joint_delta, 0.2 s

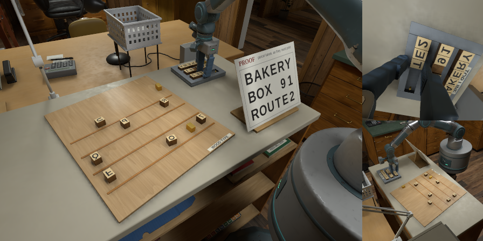R joints 19 59 69 1 51 83, 689 -222 34, 1 0 -100, 98 -21 1, 33. Torso joints 222. Base. Camera 140 489 514, 51 -55 -66, -72 -70 3

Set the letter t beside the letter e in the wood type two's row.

R497481503501516496500 B500500500
